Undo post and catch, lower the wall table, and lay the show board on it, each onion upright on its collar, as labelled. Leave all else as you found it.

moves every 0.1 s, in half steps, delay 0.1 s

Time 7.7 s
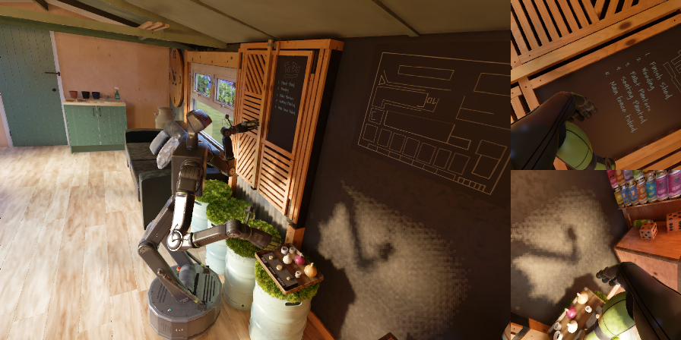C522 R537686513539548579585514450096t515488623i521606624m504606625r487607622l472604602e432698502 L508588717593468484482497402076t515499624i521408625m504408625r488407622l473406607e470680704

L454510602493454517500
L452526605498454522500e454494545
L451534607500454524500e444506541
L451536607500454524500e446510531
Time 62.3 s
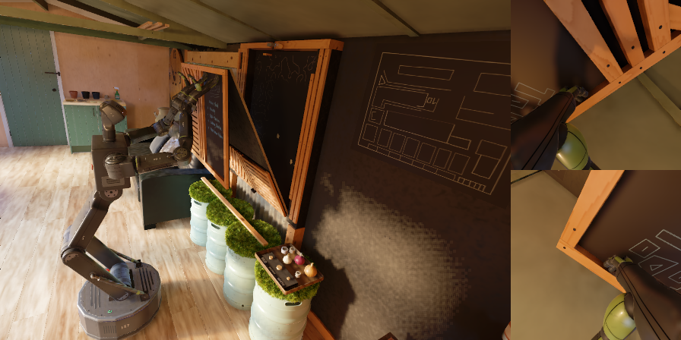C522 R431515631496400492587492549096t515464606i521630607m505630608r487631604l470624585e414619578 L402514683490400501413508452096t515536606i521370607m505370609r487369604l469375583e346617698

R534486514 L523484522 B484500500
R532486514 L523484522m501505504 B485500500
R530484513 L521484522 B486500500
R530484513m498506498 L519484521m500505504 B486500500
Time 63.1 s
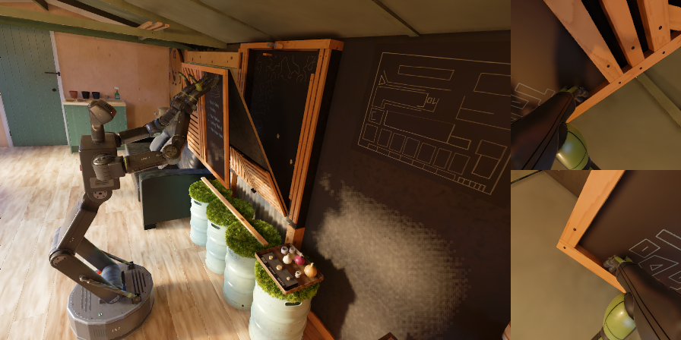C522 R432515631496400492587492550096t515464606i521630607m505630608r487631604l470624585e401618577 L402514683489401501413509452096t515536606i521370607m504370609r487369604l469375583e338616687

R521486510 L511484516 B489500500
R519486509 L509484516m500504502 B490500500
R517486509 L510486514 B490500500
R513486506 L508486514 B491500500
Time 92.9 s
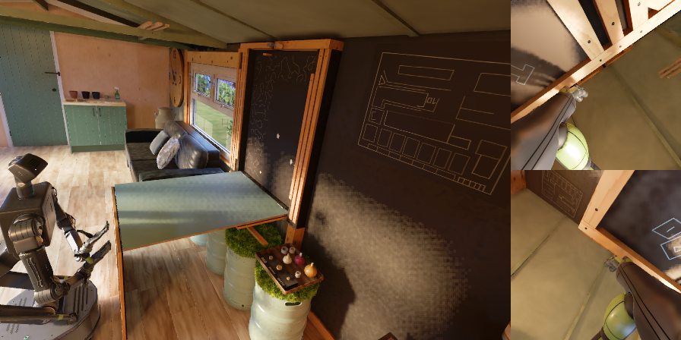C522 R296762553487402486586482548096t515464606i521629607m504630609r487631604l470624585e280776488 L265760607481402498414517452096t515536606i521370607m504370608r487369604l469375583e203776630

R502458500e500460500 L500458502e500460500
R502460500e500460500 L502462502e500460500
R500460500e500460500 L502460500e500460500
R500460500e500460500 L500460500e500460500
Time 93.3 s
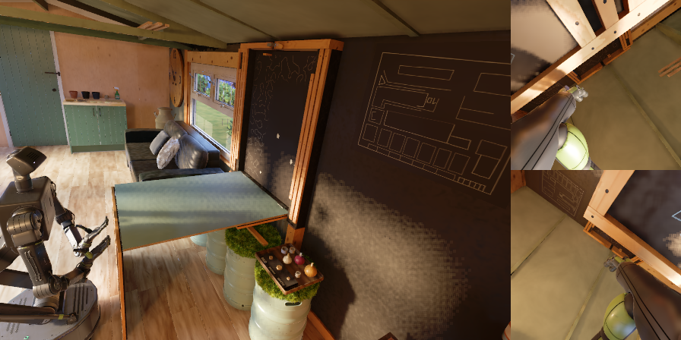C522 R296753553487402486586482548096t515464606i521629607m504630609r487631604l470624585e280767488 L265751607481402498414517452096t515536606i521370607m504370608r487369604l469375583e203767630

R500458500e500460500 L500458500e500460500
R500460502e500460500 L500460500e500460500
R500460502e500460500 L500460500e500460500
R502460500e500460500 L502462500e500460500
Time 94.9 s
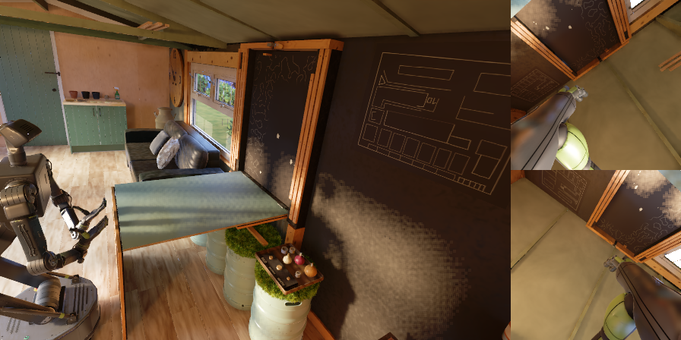C522 R296720553487402486586482548096t515464606i521629607m504630609r487631604l470624585e280733489 L265719607481402498414517452096t515536606i521370607m504370608r487369604l469375583e203734629

hold
hold
hold
R508492501505498505500 L500492510494500499500
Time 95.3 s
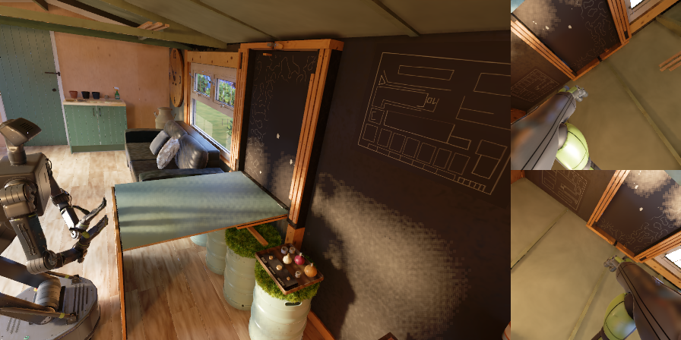C522 R296720553487402486586482548096t515464606i521629607m504630609r487631604l470624585e280734489 L265718607481402498414517452096t515536606i521370607m504370608r487369604l469375583e203734629

R517482505510496510500t500504504i500494505m500493505r500494506l502494506 L502488523486502500500t500496504i500507505m500506505r500506505l502505506e484502497
R529468511520494516500t500512510i500488510m500487510r500488510l502489511 L505478541474504500500t500488510i500513510m500512510r500512510l503510511e469504491
R542454515530490523500r500489509l502488511e488508520 L506468560462504498500i500512510m500512510r500512510e468500497
R554440517539488531500t500510507i500489509m500488509r500488509l500488510e485508528 L509462577452506496500t500491507i500511508m500512509r500512509l501509509
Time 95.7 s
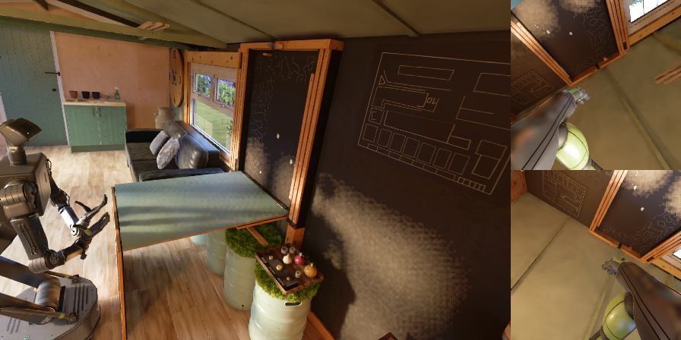C522 R303714554500404471585485550096t515473615i521620615m504620617r487621613l472612597e279734492 L266714616480404517413509451096t515527614i521381616m504380617r487379613l472383592e198734628

R562434519543486536500t500506504i500488508m500488508r500489508l500487508 L513458588448508493500t500494504i500512508m500512508r500512508l500510508
R568436518545484536500t500504502i500487507m500488506r500488507l500488507 L521458589447508489500i500511506m500511506r500511506l500511508
R573442513547484534500t500504502i500484505m500487503r500487504l500493504 L530462586446508483500t500496502i500507504m500506503r500506503l500504503
R576448505548482530500t500505503i500487503m500488501r500487502l500497502 L538466584447508477500t500495503i500504502m500503502r500503501l500503502
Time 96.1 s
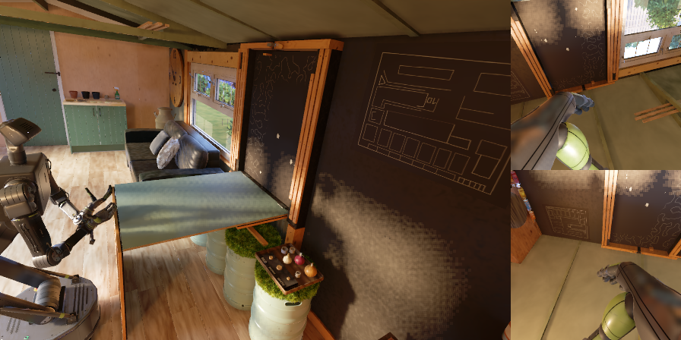C522 R318701556528424442583489555096t515480619i521604624m504605625r488606621l472598606e280735500 L270706637474420554411499455096t515521618i521393624m504392625r488392621l472394601e198732632

R579456499548482528500t500508504i500491501m500487500r500487500l500497501 L543470580450506473500t500493505
R582464494550480529500t500511504i500494500m500489500r500488500l500497502 L546476575452504472500t500498500i500503501m500502500
R583472488550480527500t500514503i500495500m500495500r500496500l500498501 L547482569452504470500t500486503i500509503m500506501l500501501
R582480482551482525500i500495500m500496500r500496500l500496502e529490511 L546488561450502469500t500497502i500499500m499500500
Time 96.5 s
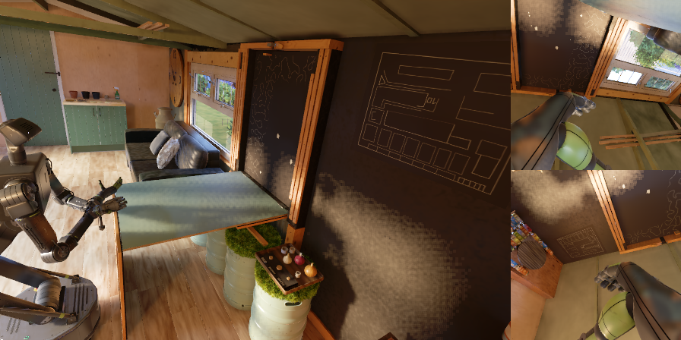C522 R337694554550458424578484561085t515492624i521593625m504591625r488592622l472595607e284733506 L279702655462453580409503458096t515513622i521397625m504395625r488393621l472395602e208732632

R583488478553482523500t500508500i500496500 L543494554450500469500t502499502e559496490
R586498474553482521500t500506500l500498501 L535504543450500469500t501504500m500497499
R584506472553484521500t500506500 L527514533450500471500t500501500
R576512470553484521500i500498500m500499500 L516526523450502473500t499500500e529500487
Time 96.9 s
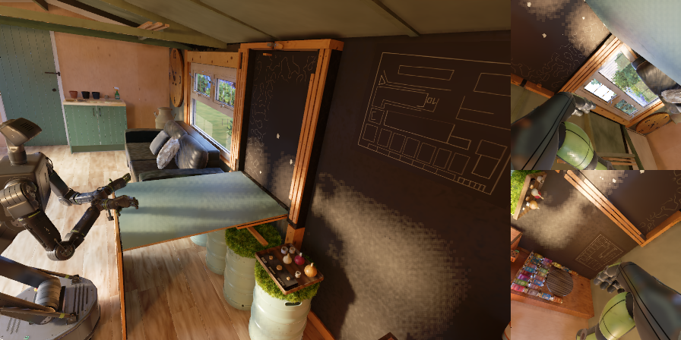C522 R357696549564500423574471561073t515501624i521590625m504589625r488590622l472592608e289731506 L287705665455495589411507456096t516512623i521396625m504394625r488393621l472395602e219732628

R568516473555482520500t500503500i500499500m500500501 L509532516450502473500e520500491
R555522477556480518500 L507534509448500473500e513502482
R544526479554480517500i500501500m500501500 L503534505448500473500
R532528481554480515500 L498532498450498473500
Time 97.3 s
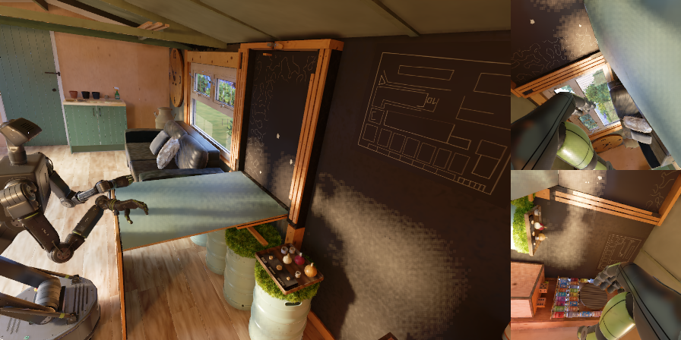C522 R370702545571539441571457556070t515504624i521589625m504589626r488590622l472592608e290731502 L290714668460539583412508453096t515512623i521395625m504394625r488393621l472395602e222732624

R521528485555480513500 L495530491450496473500
R510524490555480513500 L491528484450496471500
R502520490555478511500 L488526478450494471500
R489512492555478509500 L484524473450492471500
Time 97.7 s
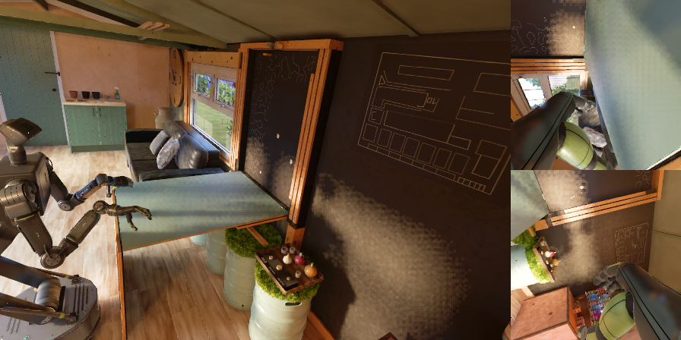C522 R373708543573564475567442546070t515504624i521589625m504590625r488590622l472592608e284733493 L289723663470574560415508447096t515512623i521395625m504394625r488393621l472395602e224734616

R479504492556478507500 L481524468452492473500e496508465
R470498495556478506500 L479526466452492473500e482508489
R464496498556480506500 L479526466450492471500e468508511
R462494499554480505500 L481524470452492472500e459508513
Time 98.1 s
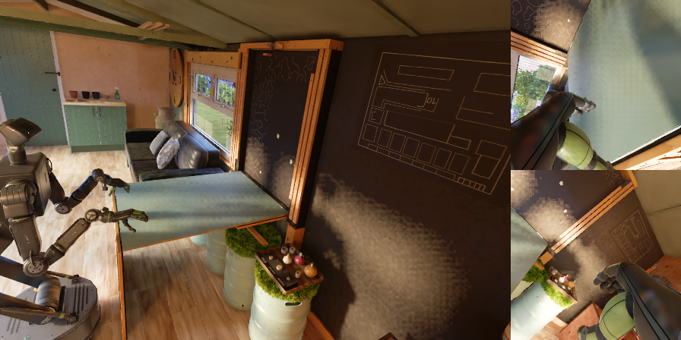C522 R367709544570570516564429529070t515504624i521589625m504590625r488590622l472592608e273734483 L286730654486596526420504440096t515512623i521395625m504394625r488393621l472395602e220736613

R464494498550480505500 L482524473457494476500e458508507
R474494498538486502500 L487518480469496482500e467506502
R484496499524492502500 L492510486480498488500e478504500
L497504493491498494500e490502500
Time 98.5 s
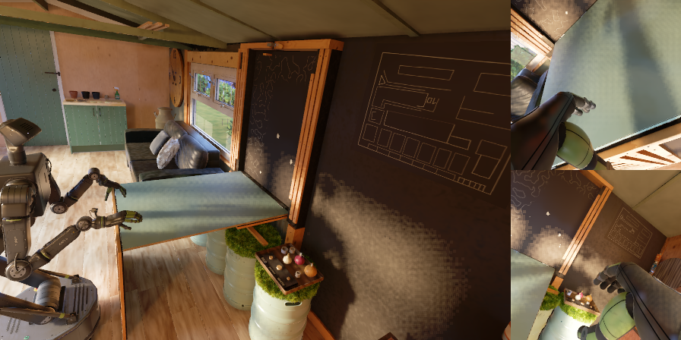C522 R361707544565562543563424514070t515504624i521589625m504590625r488590622l472592608e264734477 L283734649499600501422500437096t515512623i521395625m504394625r488393621l472395602e212737614

hold
R500498502500500500500
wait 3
R498500500
L498500500
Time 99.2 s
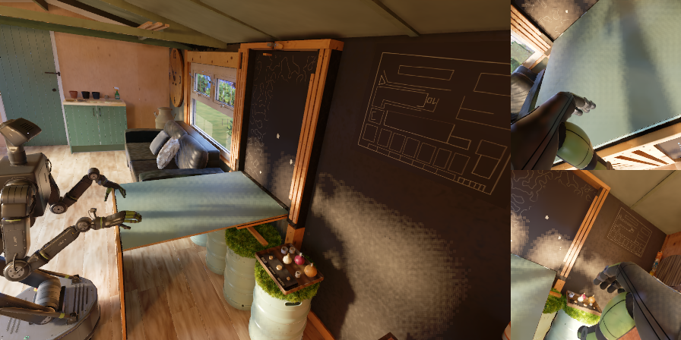C522 R361708544565562544564424514070t515504624i521589625m504590625r488590622l472592608e264734477 L283734649500600500423500436096t515512623i521395625m504394625r488393621l472395602e212737614

hold
hold
hold
B500499500
B502494500
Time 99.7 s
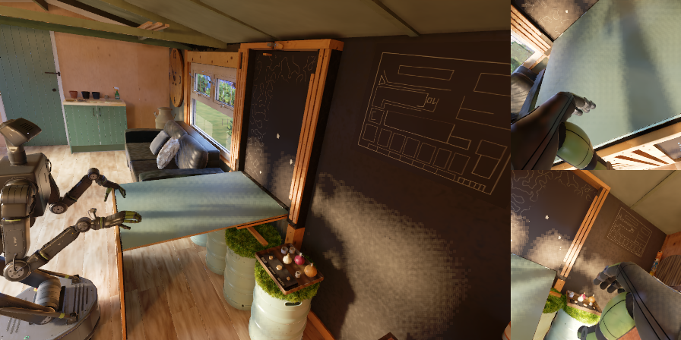C522 R361708544565562544564424514070t515504624i521589625m504590625r488590622l472592608e264734477 L283734648500600500423500436096t515512623i521395625m504394625r488393621l472395602e212737613

B505488499
B507482499
B510476498
B512469498
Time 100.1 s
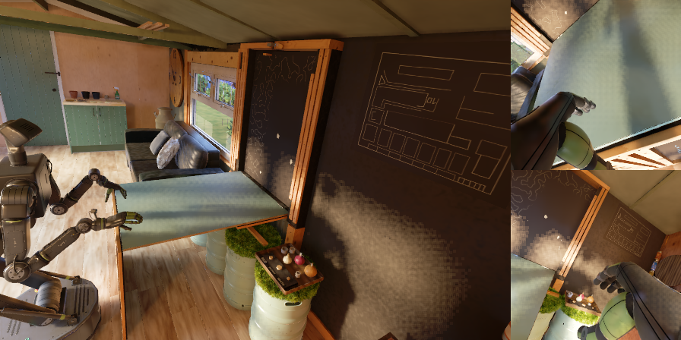C522 R365707540565562544564424514070t515504624i521589625m504590625r488590622l472592608e270734472 L288734645500600500423500437096t515512623i521395625m504394625r488393621l472395602e218737608

B514464497
B516459497
R500500498 B518454497
B519450497
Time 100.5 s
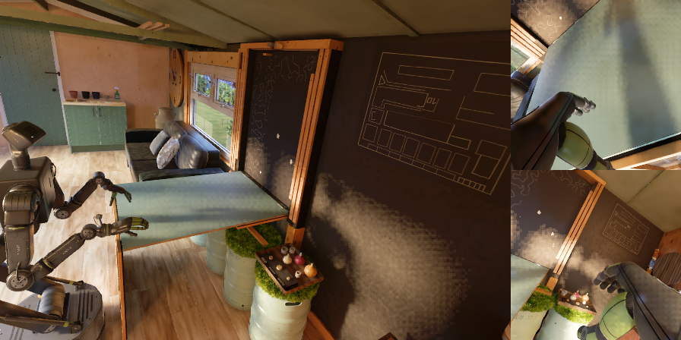C522 R379707528565562543564424513070t515504624i521589625m504590625r488590622l472592608e284734459 L303734632500600500422500437096t515512623i521395625m504394625r488393621l472395602e234737596

B521446497
B522442496
B523439496
B524437496
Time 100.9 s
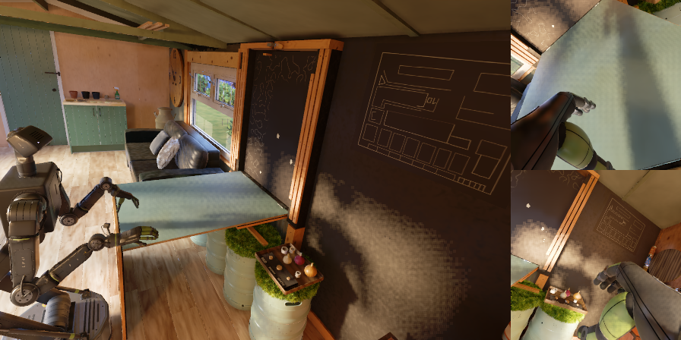C522 R399708509566562542564424512070t515504624i521589625m504590625r488590622l472592608e303734441 L324734615500600500421500438096t515512623i521395625m504394625r488393621l472395602e255737579

B525435496
B526434495
B526433495
B526433496
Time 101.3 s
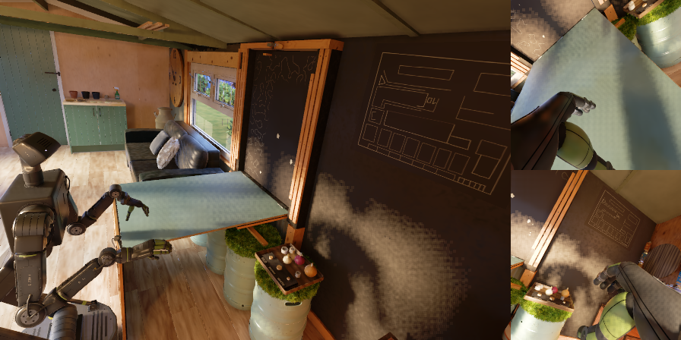C522 R422708487566562542564424511070t515504624i521589625m504590625r488590622l472592608e326734420 L348734593500600500421500439096t515512623i521395625m504394625r488393621l472395602e279737558

B526433496
B525435495
B524436495
B524438496
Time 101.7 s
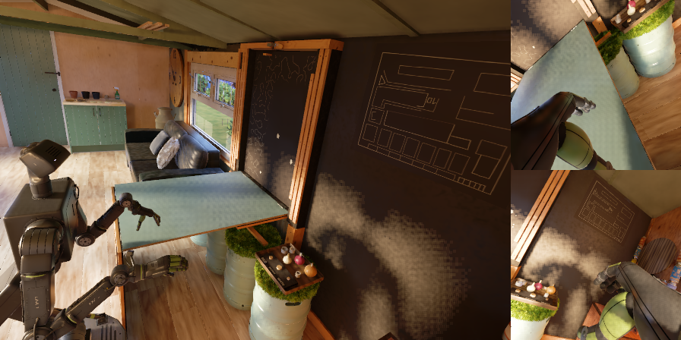C522 R446708464567562541564424511070t515504624i521589625m504590625r488590622l472592608e348734399 L373734571500600500420500440096t515512623i521395625m504394625r488393621l472395602e303737538

B523441497
B521445496
B520448496
L495498503498500500500 B519452497
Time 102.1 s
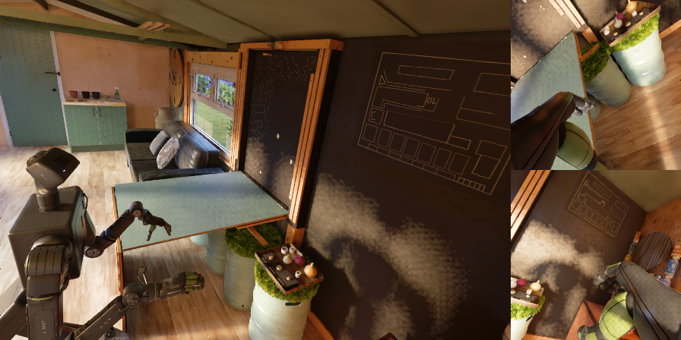C522 R466708443567562540564424510070t515504624i521589625m504590625r488590622l472592608e366734380 L395734552500600501419500441096t515512623i521395625m504394625r488393621l472395602e323737520

B517457498
B515462498
B512468497
B510473498
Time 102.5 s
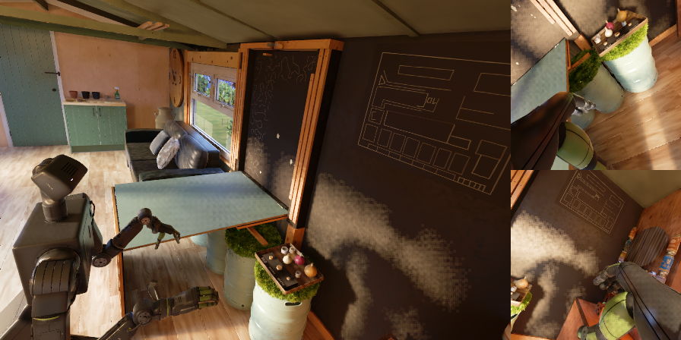C522 R480708429568562539565424509070t515504624i521589625m504590625r488590622l472592608e379734368 L410734538500600500419500442096t515512623i521395625m504394625r488393621l472395602e337737507

B508479499
B506485499
B503491499
B502497500
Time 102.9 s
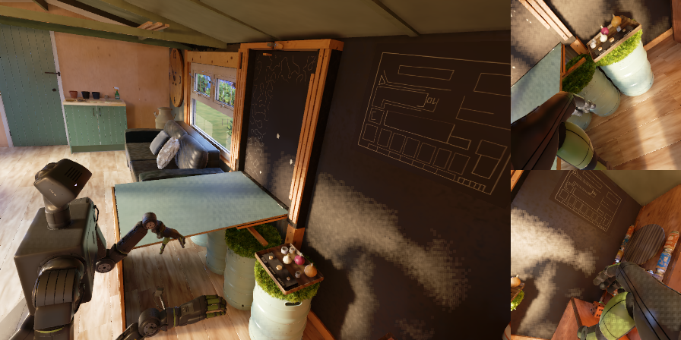C522 R486708422568562539565424509070t515504624i521589625m504590625r488590622l472592608e385734362 L417734532500600500418500442096t515512623i521395625m504394625r488393621l472395602e343737502

B505500500
B510500499
B517499498
B524499498
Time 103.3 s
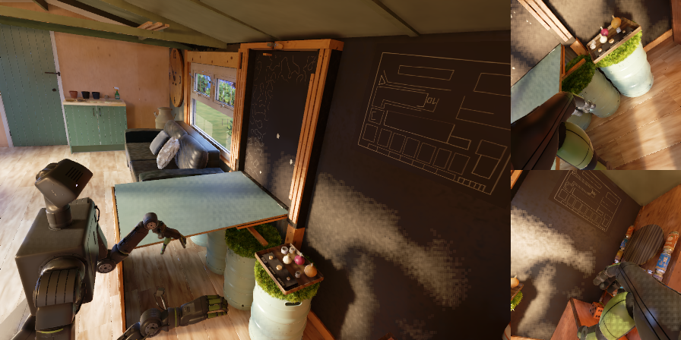C522 R488707423568562539564424509070t515504624i521589625m504590625r488590622l472592608e388734364 L419734533500600500418500442096t515512623i521395625m504394625r488393621l472395602e347737503

B531499497
B537498496
B542498496
B547498496
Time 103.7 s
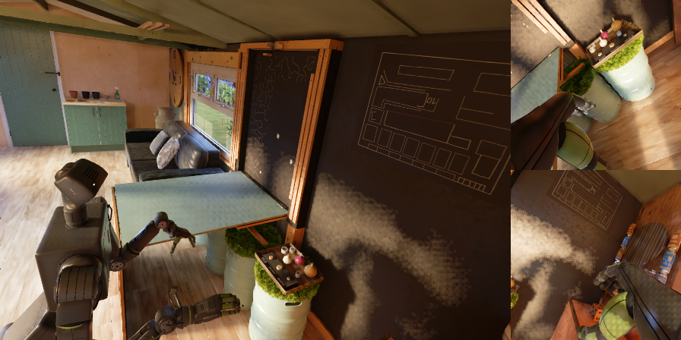C522 R504708428568562538564424508070t515504624i521589625m504590625r488590622l472592608e402734369 L436734538500600500418500443096t515512623i521395625m504394625r488393621l472395602e362737509

B551498495
B555497495
B559497495
B563497494
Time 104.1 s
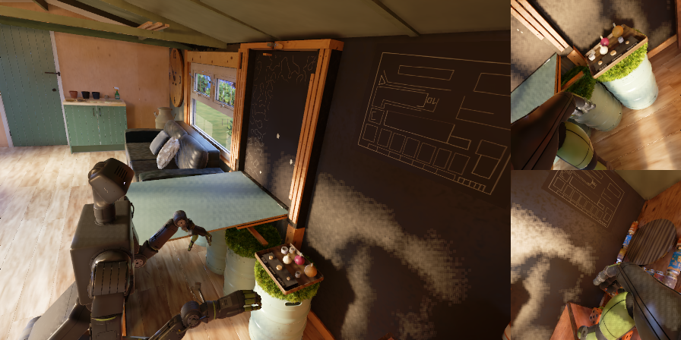C522 R523707433569562537565424507070t515504624i521589625m504590625r488590622l472592608e423734377 L456734545500600500417500444096t515512623i521395625m504394625r488393621l472395602e386737518

B565497494
B567497494
B568497494
B568496493
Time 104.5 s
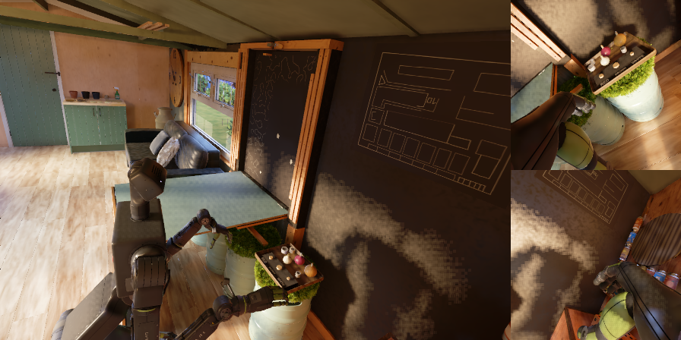C522 R550708441570562536565424506070t515504624i521589625m504590625r488590622l472592608e449734387 L485734554500600500416500446096t515512623i521395625m504394625r488393621l472395602e415737529

B568496493
B568497494
B566497494
B564497494
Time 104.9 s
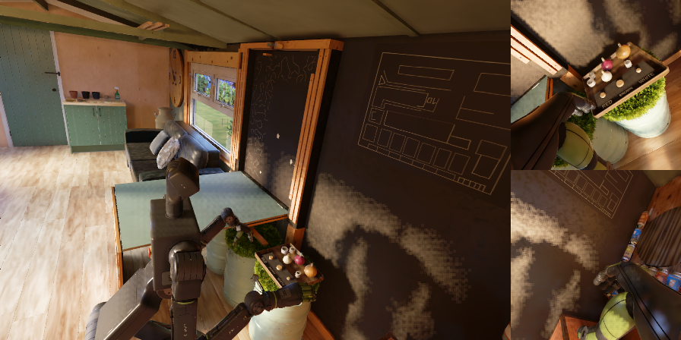C522 R578708448570562535565424505070t515504624i521589625m504590625r488590622l472592608e476734396 L516734562500600500415500448096t515512623i521395625m504394625r488393621l472395602e444737538

B562497494
B558497495
B554497495
B550498495
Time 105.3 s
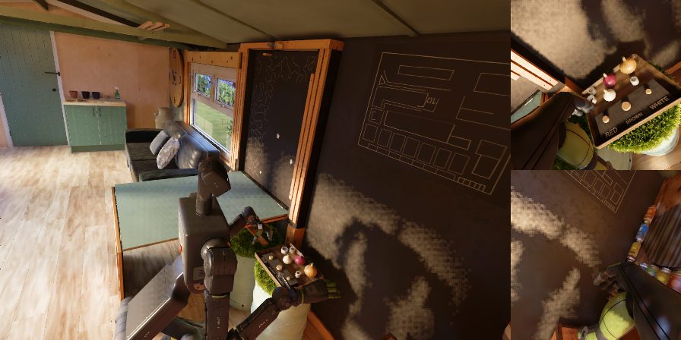C522 R603708454571562533565424504070t515504624i521589625m504590625r488590622l472592608e499734404 L543734569500600500414499449096t515512623i521395625m504394625r488393621l472395602e470737546

B546498496
B540498496
B534499497
B529499497
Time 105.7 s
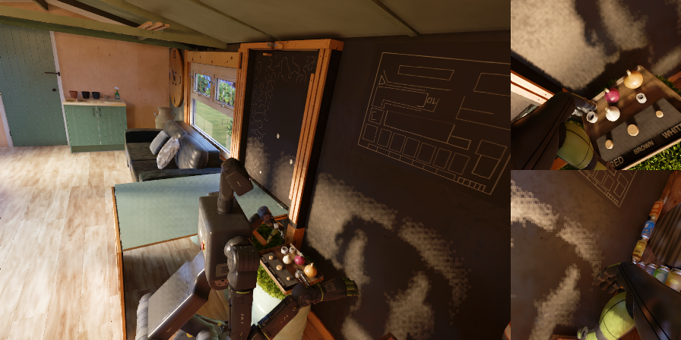C522 R622708458571562532565424503070t515504624i521589625m504590625r488590622l472592608e516734409 L562734574499600500413499450096t515512623i521395625m504394625r488393621l472395602e488737552

B523499498
L498498500 B516499499
B509500499
hold
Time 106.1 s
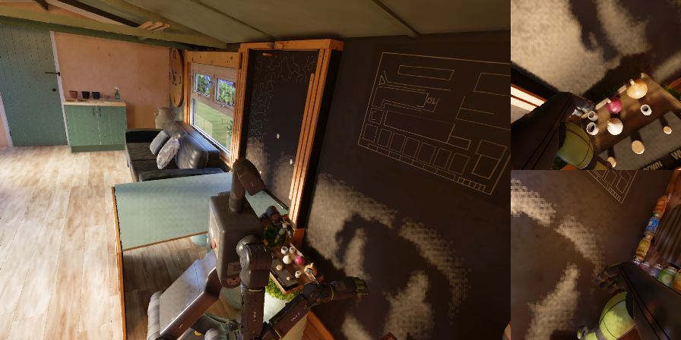C522 R630708460571562532565424503070t515504624i521589625m504590625r488590622l472592608e523734411 L572734576499600500413499451096t515512623i521395625m504394625r488393621l472395602e495737554

hold
hold
hold
hold
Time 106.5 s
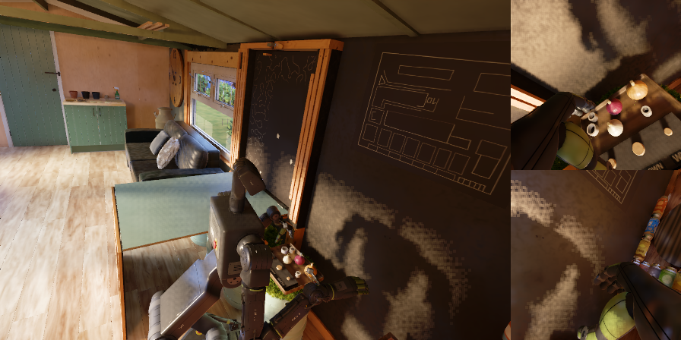C522 R630708460571562532565424502070t515504624i521589625m504590625r488590622l472592608e523734411 L571734576500600500413500451096t515512623i521395625m504394625r488393621l472395602e495737554

hold
hold
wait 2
Li499499499m500510501r500504501
Li497499499m500535493r500525500l501513506
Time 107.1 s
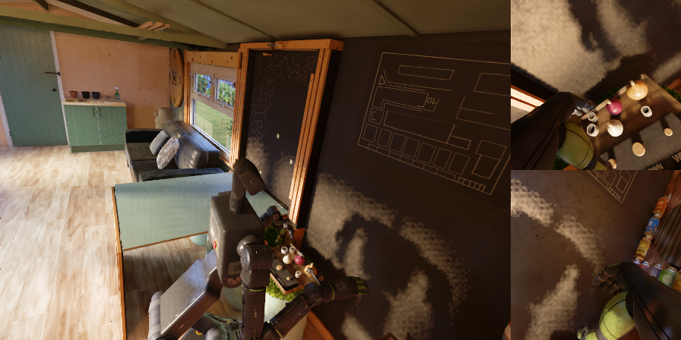C522 R630708460571562532565424502070t515504624i521589625m504590625r488590622l472592608e523734411 L571734576500600500413500451096t515512623i521395625m504394625r488393621l472395602e496737554

Li496499499m501555471r501559480l504543504
Li496497499m502549456r502560454l507563481
Lm503526462r502537449l506549455
Lr502510465l502521458
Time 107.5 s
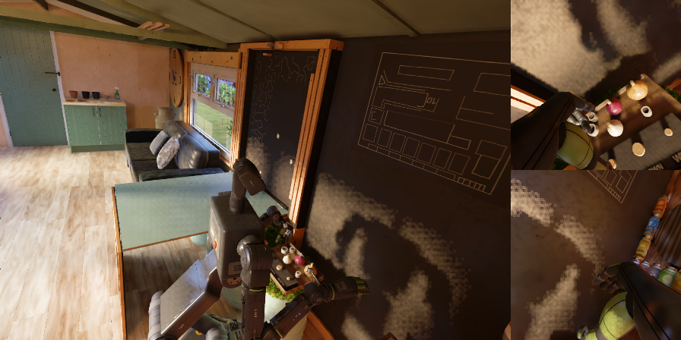C522 R630708460571562532565424502070t515504624i521589625m504590625r488590622l472592608e523734411 L571734576500600500413500451072t515512623i516397625m506453590r489457590l477452597e496737554

Lm500502493l500501477
Lm500501494l500499492
Lm500500496
Lr500500499l501500497
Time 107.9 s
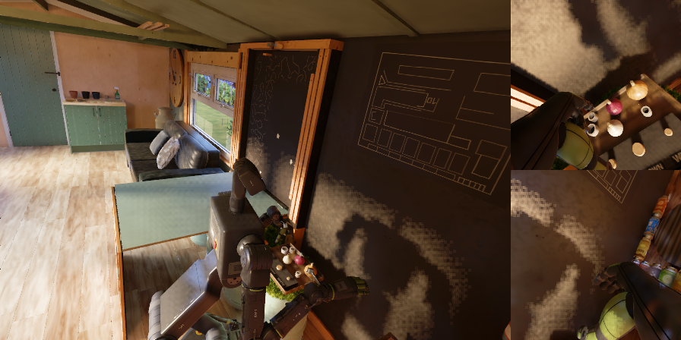C522 R630708460571562532565424502070t515504624i521589625m504590625r488590622l472592608e523734411 L571734576500600500413500451071t515512623i516395624m506457576r490460567l478461562e496737554

hold
hold
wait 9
L500504500e493500507
L500512500t500490501i500509501e485500514
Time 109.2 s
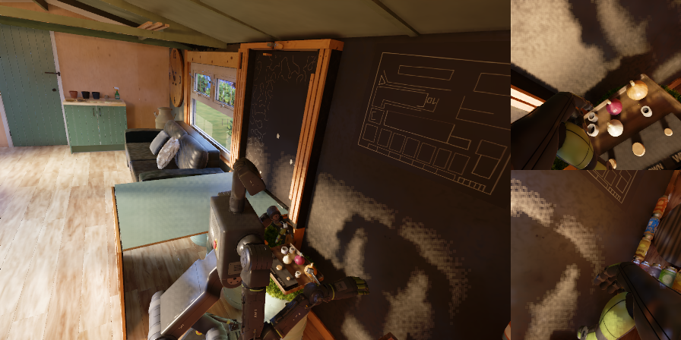C522 R630708460571562532565424502070t515504624i521589625m504590625r488590622l472592608e523734411 L572735576500600500413500451071t515512623i516395624m506456575r490460566l479461560e495737555

L498522500t500484501i500516500e474500520
L498532498t500485499i500515497e463500526
L498542498t500489493i500514488e457498527
L498550498t500488486i500512484e456498523
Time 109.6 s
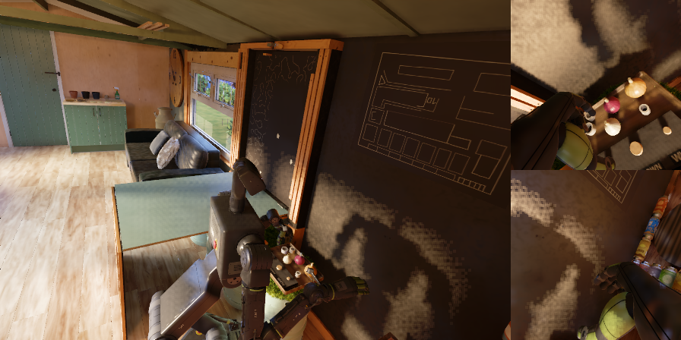C522 R630708460571562532565424503070t515504624i521589625m504590625r488590622l472592608e523734411 L571742576500600500413500451044t515494622i516414621m506456575r490460566l479461560e488737560

L498552498t501488490i500507496m500500499e460500509
L498552498t500485496i501512498m500500497r500499498l500500498
L499552496t500498494i500500496m500501500r500499500l500501500
L498552498t500495496i501505496m500500499r500500499l500500499
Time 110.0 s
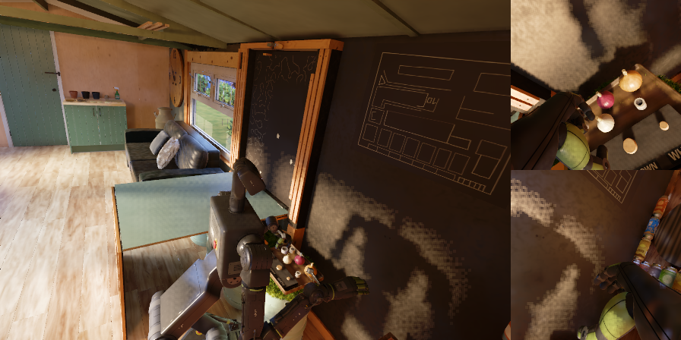C522 R630708460571562532565424503070t515504624i521589625m504590625r488590622l472592608e523734411 L571755575499600500413499451024t516481610i516426610m506457573r490460565l479461559e480737560

L498552498t500505496i500495496m500500501r500500501l500500501
L498552498t500504498
L498552498m500500501
L498552498
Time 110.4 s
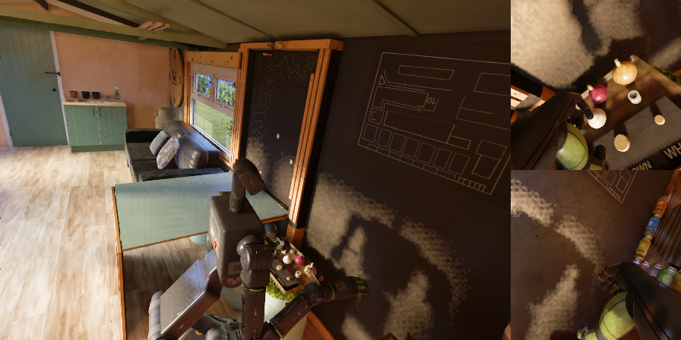C522 R630708460571562532565424502070t515504624i521589625m504590625r488590622l472592608e523734411 L571765575500600500413499451029t516484607i516423608m506456574r490460566l479461559e476738557

L498552498
L498552498
L500550498e489498506
L500546500e490498510
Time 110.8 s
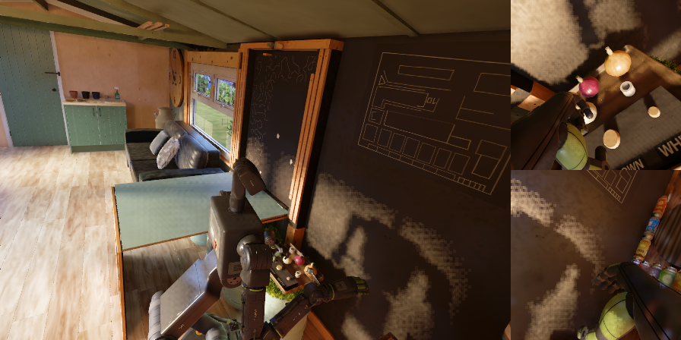C522 R630708460571562532565424502070t515504624i521589625m504590625r488590622l472592608e523734411 L571777574500600500413500451030t516485607i516422608m506456574r490460566l479461559e473738556

L500534502
L500520500
L500508500
hold
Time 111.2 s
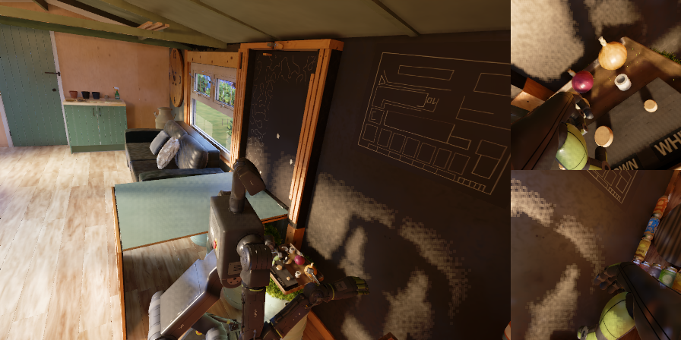C522 R630708460571562532565424502070t515504624i521589625m504590625r488590622l472592608e523734411 L571782575500600500413500451030t516485607i516422608m506456574r490460566l479461559e473738557

hold
L500500500
L500504500
L500506502500500498500
L500508502
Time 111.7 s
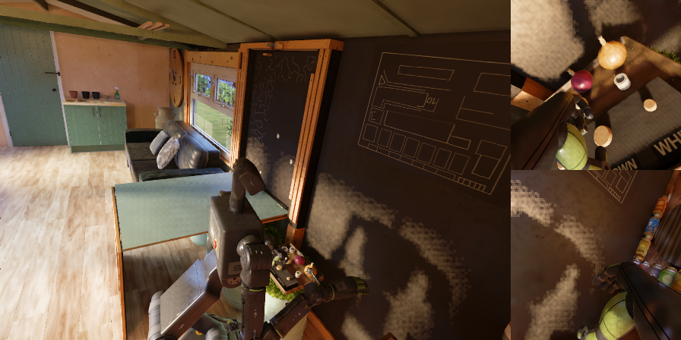C522 R630708460571562532565424502070t515504624i521589625m504590625r488590622l472592608e523734411 L571783575500600500413500451030t516485607i516422608m506456574r490460566l479461559e472738556

L497510504
L500510502
L500510502
L502510500
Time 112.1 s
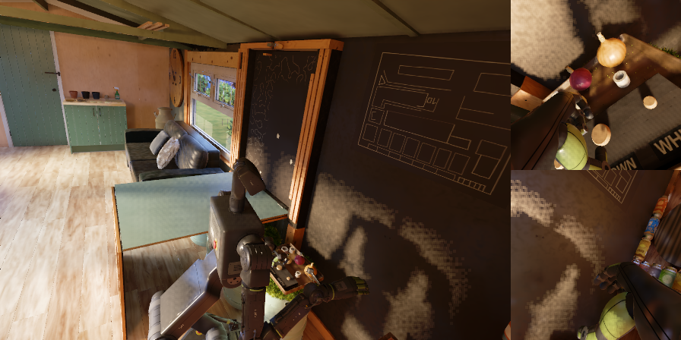C522 R630708460571562532565424503070t515504624i521589625m504590625r488590622l472592608e523734411 L571786575501600500413501451030t516485607i516422608m506456574r490460566l479461559e472737556

L500510500
L500508500
L500508500
L500508500
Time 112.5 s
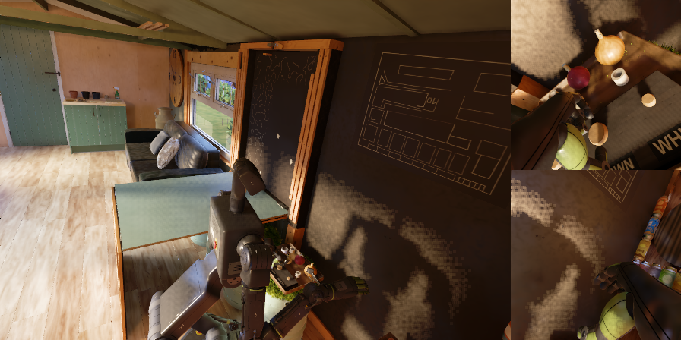C522 R630708460571562532565424503070t515504624i521589625m504590625r488590622l472592608e523734411 L571788575501600500413501451030t516485607i516422608m506456574r490460566l479461559e472738556

L500510500
L500510500
L500508500
L500498502
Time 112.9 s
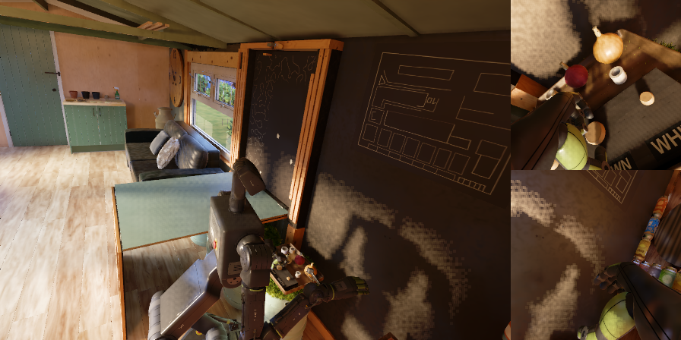C522 R630708460571562532565424502070t515504624i521589625m504590625r488590622l472592608e523734411 L571789575501600500413501451030t516485607i516422608m506456574r490460566l479461559e472738556

hold
L500500502
hold
hold
hold
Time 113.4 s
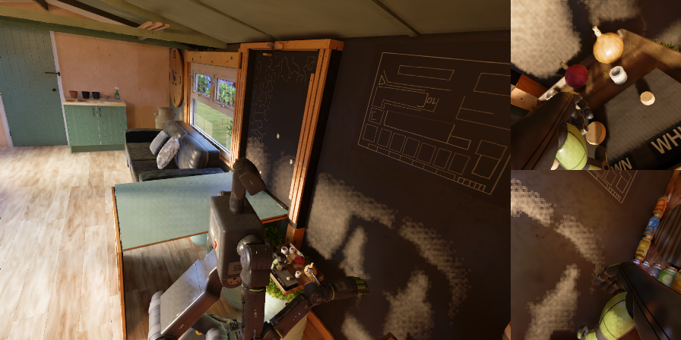C522 R630708460571562532565424502070t515504624i521589625m504590625r488590622l472592608e523734411 L571789575501600500413501451030t516485607i516422608m506456574r490460566l479461559e472738556

hold
L499500504
L499502504t501495499i501505500
L499502504i500505500
Li500505500
Lt500496500i500505500
